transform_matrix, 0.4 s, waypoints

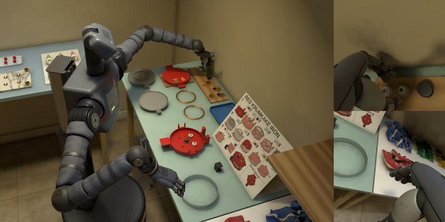R 450 -400 213, 0 0 -100, 99 17 0, 96, tips 15 -12 123, 21 106 124, 4 106 125, -13 107 122, -28 104 102. L 509 686 68, 0 0 -100, -49 -87 0, 34, tips 15 -22 124, 24 -72 125, 6 -71 125, -10 -40 66, -21 -39 59. Base. Camera 559 -1181 1295, -11 74 -66, 98 18 4
right matrix: -0.170 0.986 0.001 0.450 0.986 0.170 -0.001 -0.400 -0.001 0.001 -1.000 0.213; gripper: 0.096; thumb: 0.015 -0.012 0.123; index: 0.021 0.106 0.124; middle: 0.004 0.106 0.125; ring: -0.013 0.107 0.122; little: -0.028 0.104 0.102
left matrix: 0.869 -0.494 -0.002 0.509 -0.494 -0.869 -0.002 0.686 0.000 0.003 -1.000 0.068; gripper: 0.034; thumb: 0.015 -0.022 0.124; index: 0.024 -0.072 0.125; middle: 0.006 -0.071 0.125; ring: -0.010 -0.040 0.066; little: -0.021 -0.039 0.059
base: 0.000 0.000 0.000

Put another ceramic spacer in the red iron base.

left matrix: 0.869 -0.495 -0.002 0.510 -0.495 -0.869 -0.002 0.686 -0.001 0.003 -1.000 0.024; middle: 0.007 -0.072 0.125
